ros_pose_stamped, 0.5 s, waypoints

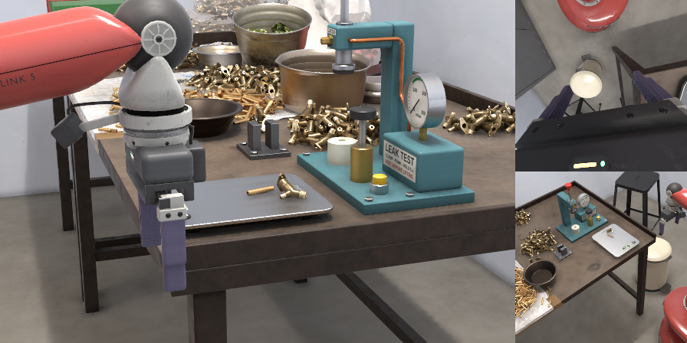R 338 -4 813, 0 0 -100, 0 100 0, 110. Camera 192 -803 1145, 28 91 -29, 95 -30 -1
pose: {position: {x: 0.3379, y: -0.0042, z: 0.8131}, orientation: {x: 0.000, y: -1.000, z: 0.001, w: 0.000}}
gripper: {position: 0.1100}

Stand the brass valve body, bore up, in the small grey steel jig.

pose: {position: {x: 0.3651, y: 0.0261, z: 0.8282}, orientation: {x: -0.042, y: -0.999, z: -0.008, w: 0.001}}
gripper: {position: 0.0947}
